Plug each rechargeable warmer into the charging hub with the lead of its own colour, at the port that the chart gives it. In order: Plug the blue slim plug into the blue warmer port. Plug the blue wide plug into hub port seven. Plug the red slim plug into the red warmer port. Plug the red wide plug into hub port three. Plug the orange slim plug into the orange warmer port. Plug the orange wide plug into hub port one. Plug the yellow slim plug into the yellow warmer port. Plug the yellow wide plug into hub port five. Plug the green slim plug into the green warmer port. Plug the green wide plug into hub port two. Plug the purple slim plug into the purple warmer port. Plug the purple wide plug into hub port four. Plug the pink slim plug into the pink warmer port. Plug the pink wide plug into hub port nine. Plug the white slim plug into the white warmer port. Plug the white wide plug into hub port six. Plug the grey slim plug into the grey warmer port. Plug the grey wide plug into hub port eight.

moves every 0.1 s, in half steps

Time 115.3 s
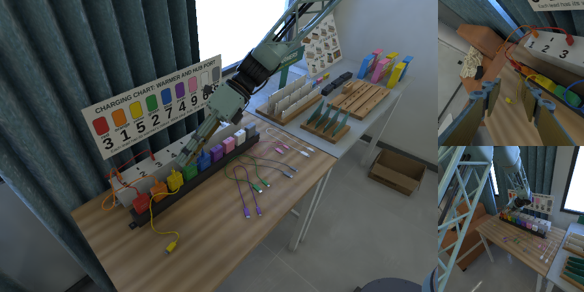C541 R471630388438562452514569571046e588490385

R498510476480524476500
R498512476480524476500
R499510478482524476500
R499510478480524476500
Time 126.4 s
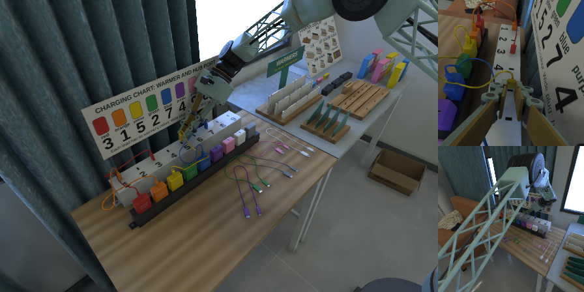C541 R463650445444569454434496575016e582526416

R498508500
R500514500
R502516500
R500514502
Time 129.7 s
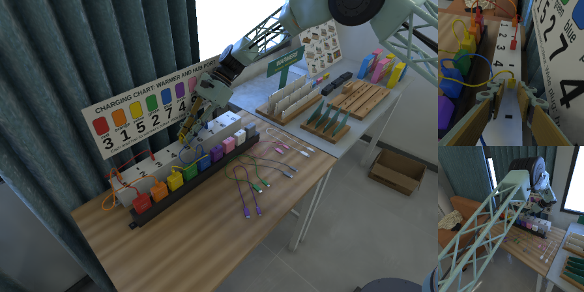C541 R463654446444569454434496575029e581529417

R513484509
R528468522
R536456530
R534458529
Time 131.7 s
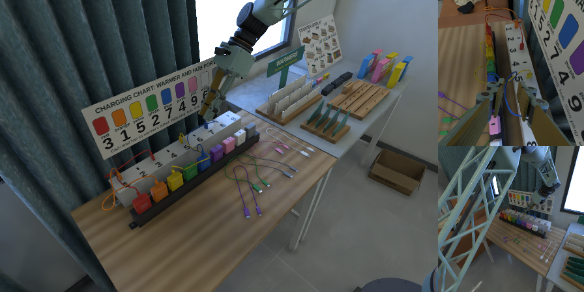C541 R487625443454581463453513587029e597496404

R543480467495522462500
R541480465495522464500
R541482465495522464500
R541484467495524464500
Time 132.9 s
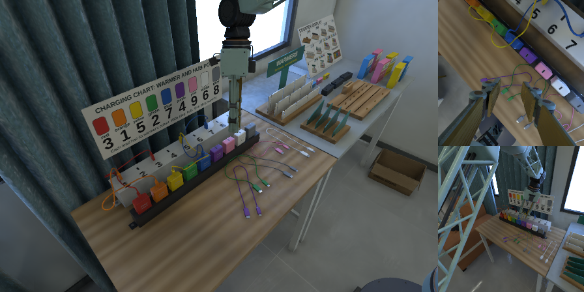C541 R511627427501595467521532592046e592490390

R533534484495522464500
R535534481495522464500
R535534481495524464500
R535534483495524464500
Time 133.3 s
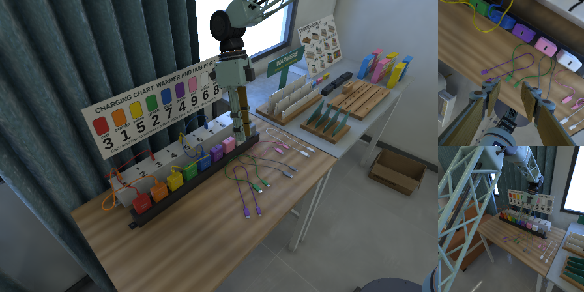C541 R517633423515592464541527587046e586497392

R535534483496524466500
R533542484496524466500
R531550484496524466500
R526568488495524464500
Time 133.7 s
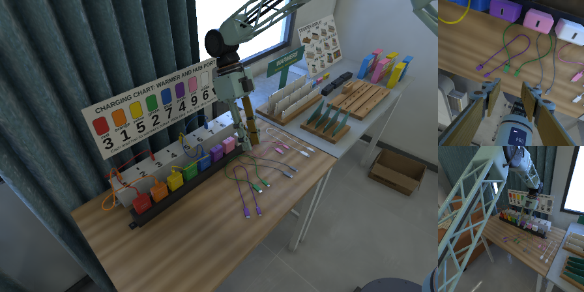C541 R524643420530585457563516576046e580506395

R524578488493524465500
R519582491494522468500
R515578492496520474500
R511558493498514482500
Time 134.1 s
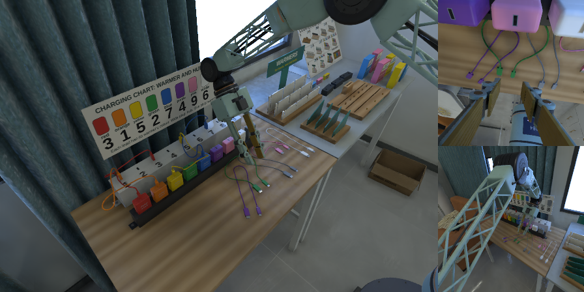C541 R528659418540576449576503564046e572524402

R507538496499508488500
R504516499501504494500
hold
hold
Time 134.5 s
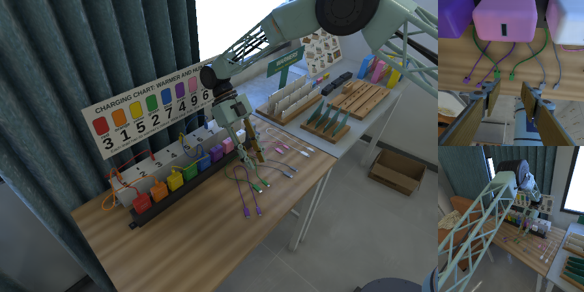C541 R529662418542574448578500562046e569530404

R500498500500500502500
R502502500500500502478
R506510492
R513522485502502501500
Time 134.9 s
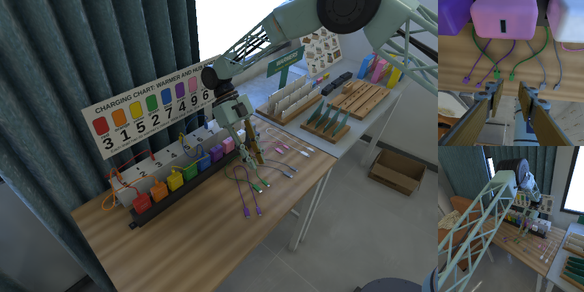C541 R530664417541575448578500562027e570529404

R522538472
R530550464503502503500
R529552466503502503500
R521540476
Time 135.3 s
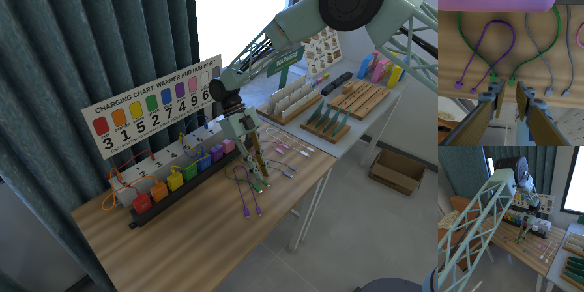C541 R535673410539576448579500561024e570527403

R510526489
R503514495502500501500
R500506500
hold
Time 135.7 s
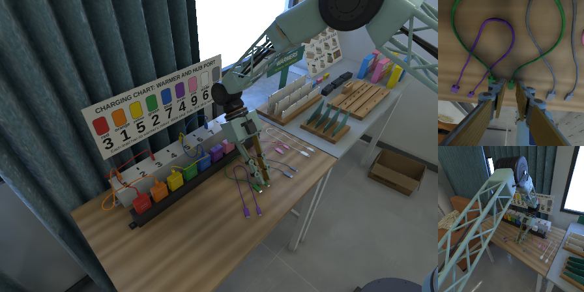C541 R536676409539577449579500561024e570527403

hold
R500502500500500500490
R500502500500500500490
R500502500500500500490
R500502500500500500479
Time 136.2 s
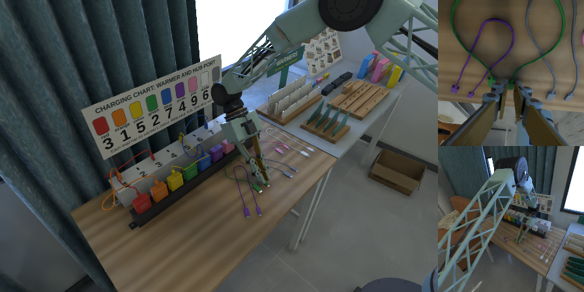C541 R536676409539577449579500561013e570527403

hold
hold
hold
hold
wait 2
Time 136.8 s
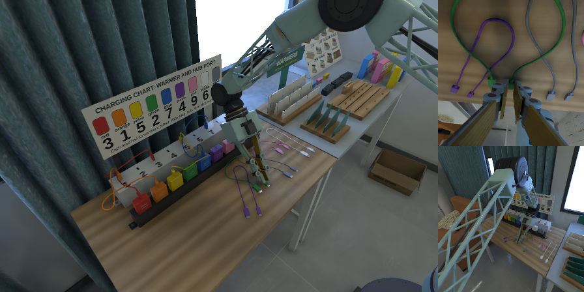C541 R536676409539577449579500561012e570527403

R500492500501498504500
R500482500501496506500
R499464502501492512500
R495452505502488518500
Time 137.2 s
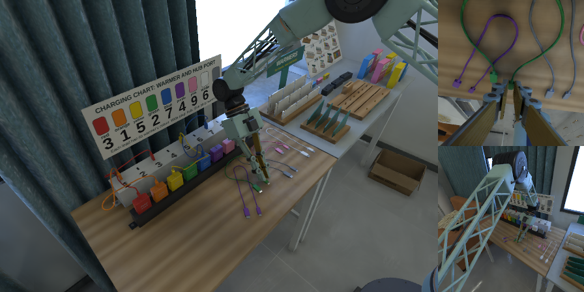C541 R536673410537578450577503563012e572523401

R491442513502482524500
R488440519503478528500
R485440524503478530500
R486442526503478530500
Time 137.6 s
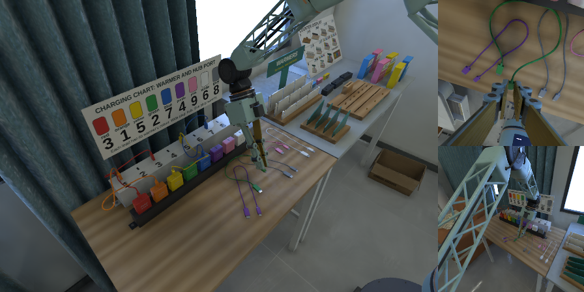C541 R534661413528585456566516574012e579508397

R484444527502476533500
R484444528502476533500
R484444528504476532500
R484444528504478532500
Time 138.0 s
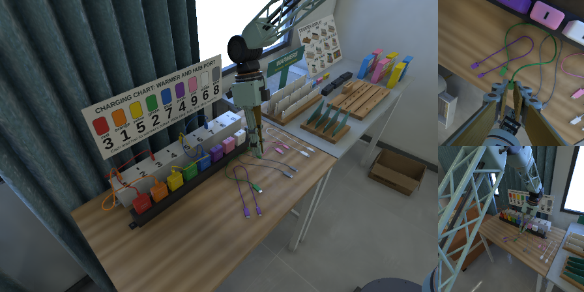C541 R530648419513592462544529585012e588496394

R484446527502476533500
R484446528502476534500
R484446528502476534500
R484448527502478534500
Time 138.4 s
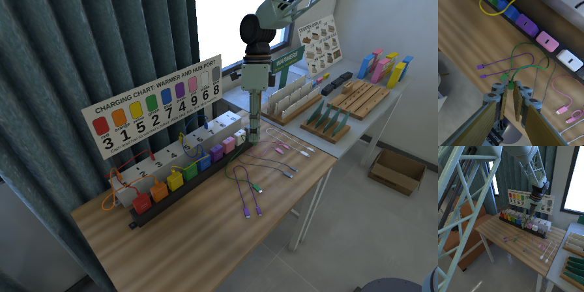C541 R527637425498594465521535591012e598487393

R478454520502478534500
R472462511502476533500
R463474501502476533500
R457484492502476533500
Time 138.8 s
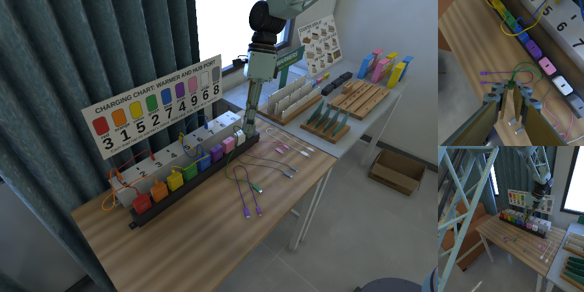C541 R520630426483592464497536593012e604482392

R453492485502478534500
R450492481503478536500
R450494481503478536500
R450494481500476535500
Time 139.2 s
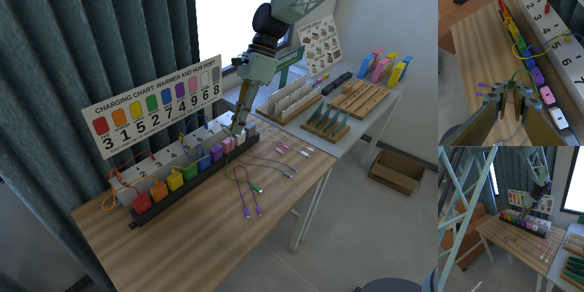C541 R510628423469587462473530591012e605481392

R448496482500476535500
R446500480500478535500
R440508473501478537500
R434518466501478537500
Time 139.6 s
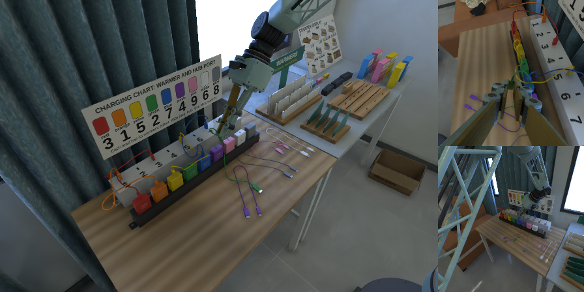C541 R499629418457579456451520585012e602484394

R426526458500476535500
R423532453500478535500
R421540455502480533500
R426540466501482531500
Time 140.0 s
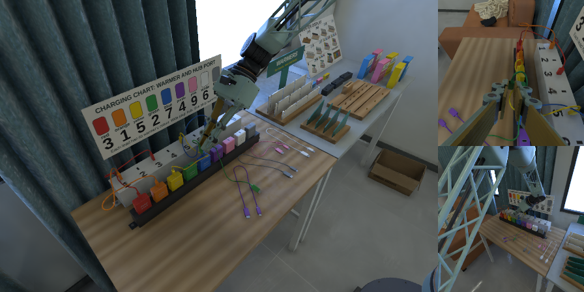C541 R483635409449569450434506575012e593493396

R435538485499488523500
R445536501498492517500
R462530513
R477526516
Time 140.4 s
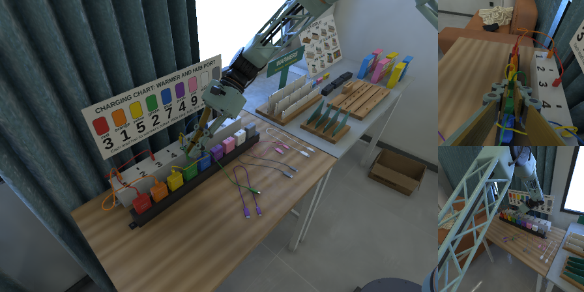C541 R473642410446564445429501571012e585505400

R490516511
R495510505
R499504502
hold
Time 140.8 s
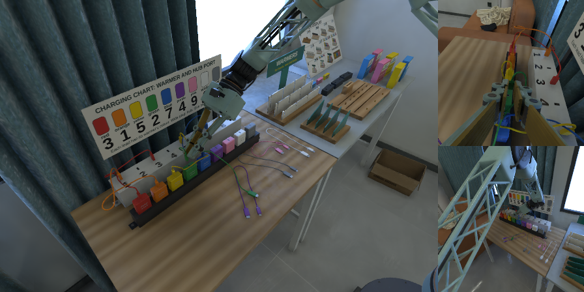C541 R472644411445564446430500572012e584507402

hold
hold
R497510497
R497522495
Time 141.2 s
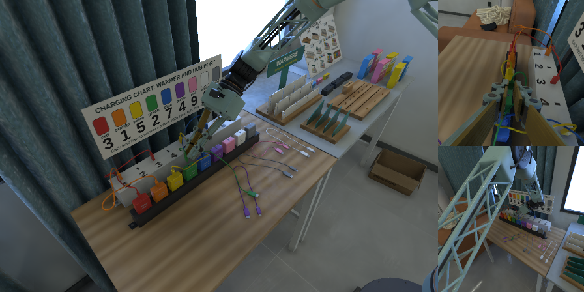C541 R472645410445564446430500572012e583508402

R497526495
R499520496
R501512498
R503506497
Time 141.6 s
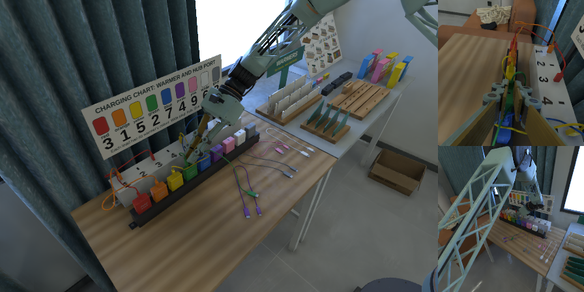C541 R472648410445564446430500572012e582510402

R507502494
R510500491
R510500489
R508500492
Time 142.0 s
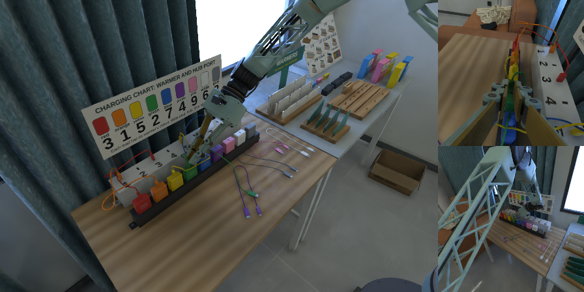C541 R474648408444564447431500572012e583509402

R505500495
R502498500
R499494506500498500500
R499492513
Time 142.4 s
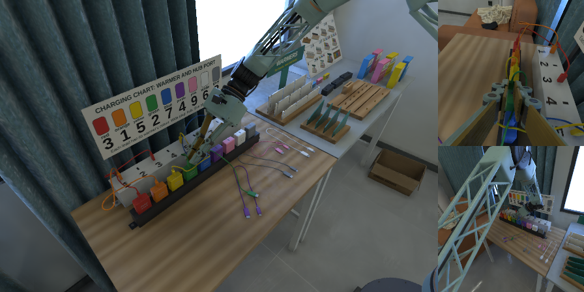C541 R474648408445564446430500571012e583508402

R499494513
R499496513
hold
hold
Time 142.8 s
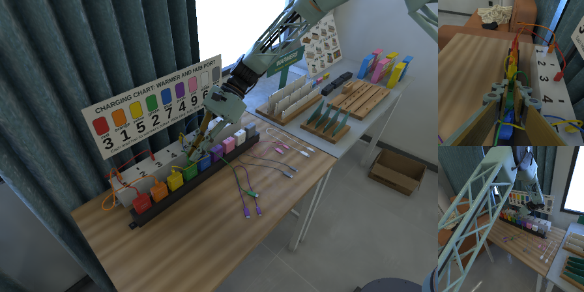C541 R474647410445564446430500571012e583509403

hold
R500506500
R500510500
R500514500
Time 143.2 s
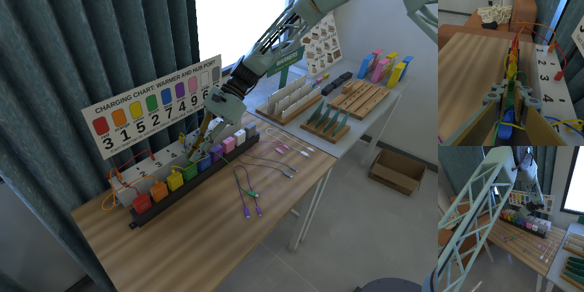C541 R474648410445564446430500571012e583509403

R500516498
R500516498
R500518498
hold
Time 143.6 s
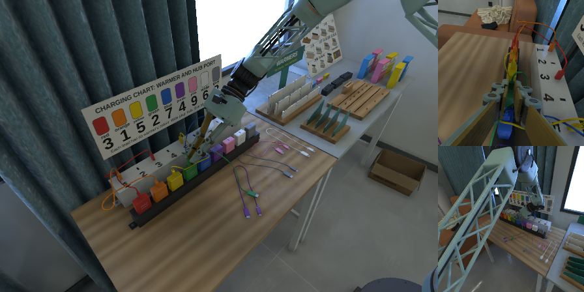C541 R474650411445563446430500571012e582511404

R500514498
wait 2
R500514498
R500516498
R500518498
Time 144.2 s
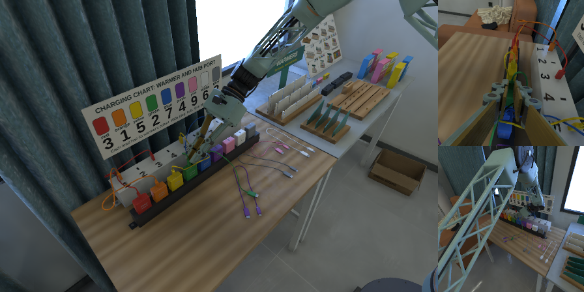C541 R474650411445563446430500571012e582511404

R499516496
hold
hold
R500510498
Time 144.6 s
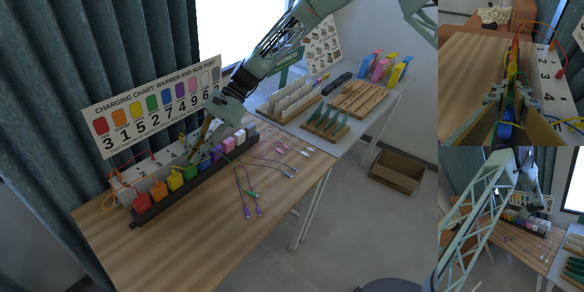C541 R474650411445563446430500571012e582512404

R500508498
R500506498
R500502498501500498513
hold
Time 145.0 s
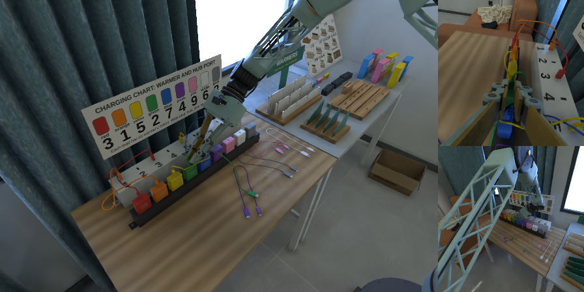C541 R474650411445564446430500571012e582511404

hold
hold
hold
R505494505
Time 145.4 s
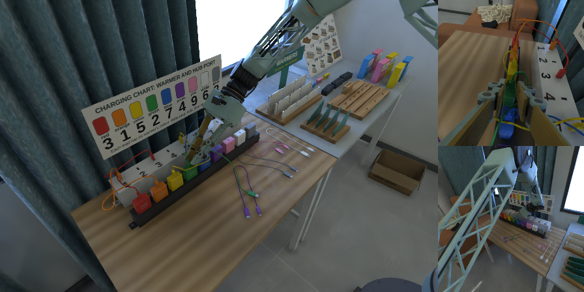C541 R474651410445564446430500571025e582511403

R513486511
R526470524
R535460535
R535460535
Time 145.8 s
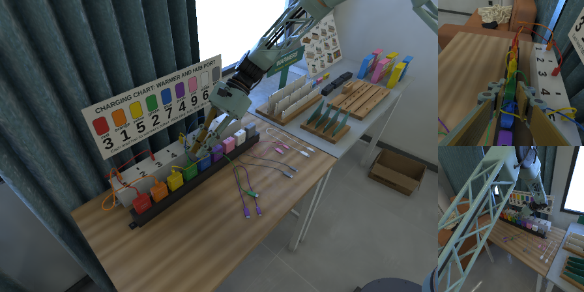C541 R479644416445564446430500571025e586507405

R525470527
R511486512
hold
hold
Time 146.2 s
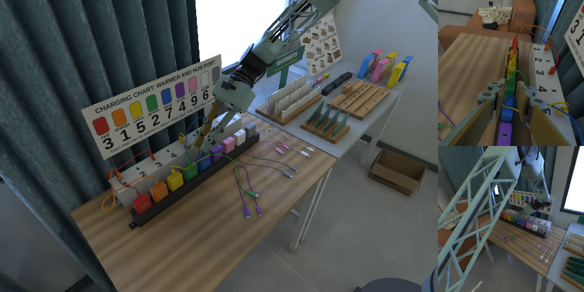C541 R482641418445564446430500571025e590505406

hold
hold
R502496500500504498500
R505492497502506493500
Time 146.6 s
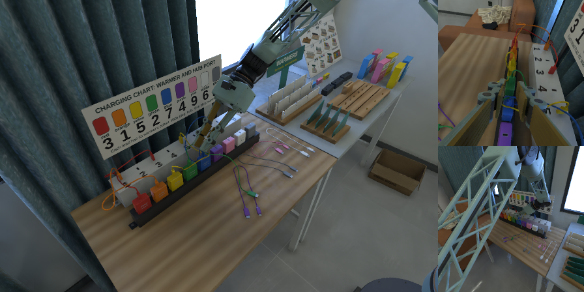C541 R482641418445564447431501572025e590505406

R511482493504510485500
R514476490505514478500
R520470487508516471500
R521468485509518467500
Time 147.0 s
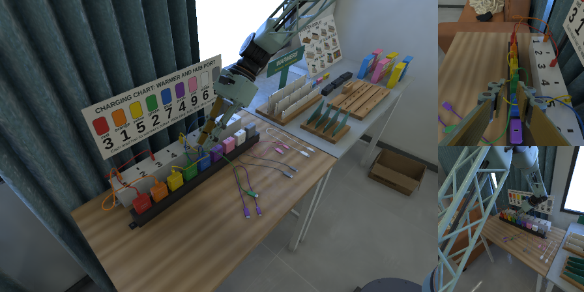C541 R485636416451574454439508579025e592496399

R521464485508520465500
R521466487508520465500
R523470484510520465500
R523474484510520463521
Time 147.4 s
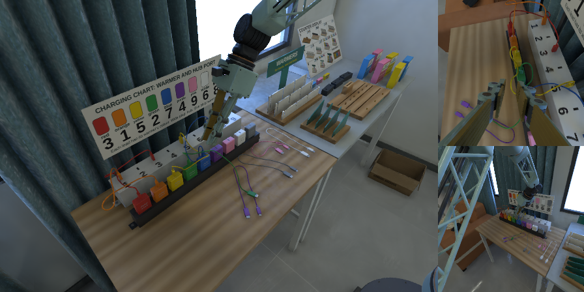C541 R490629413463586465455516588025e595485387

R524484480510520463500
R526494481508518463500
R529506476508518465500
R529514476508520465500
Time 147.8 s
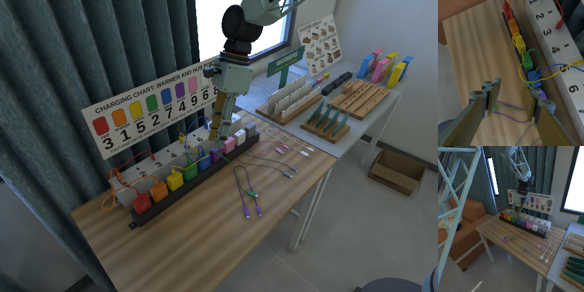C541 R496629409480594474472520594046e594481378

R531518474510520463500
R531518476510520463500
R533518476508520463500
R531518476508520465500
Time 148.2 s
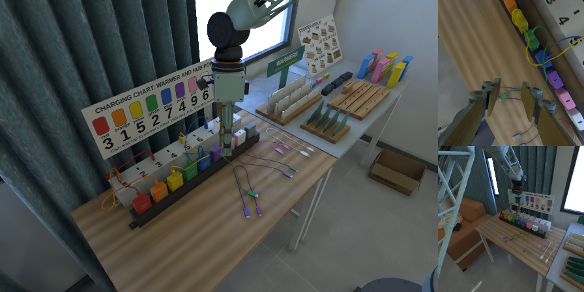C541 R502632404499598481492519598046e588482372

R530520478508518465500
R531520476508518463500
R531520476508520463500
R531520476508520463500
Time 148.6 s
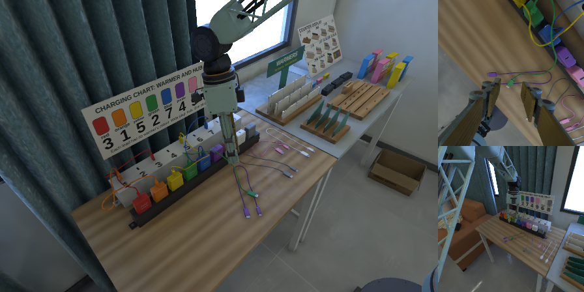C541 R508635399519597485510514599046e581487369

R532522478508520463500
R532522478508520463500
R532530478508520463500
R528536481508520463500
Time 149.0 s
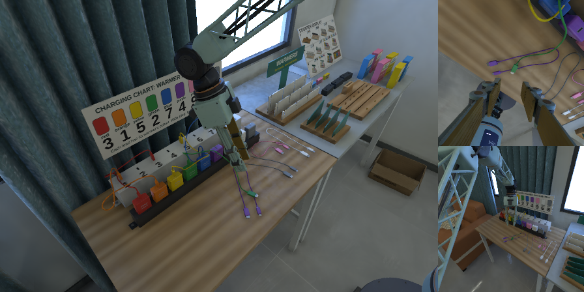C541 R515640395539591486527504596046e572496367

R525550484506520464500
R521558485506520466500
R518562489507518468500
R514558490506514472500
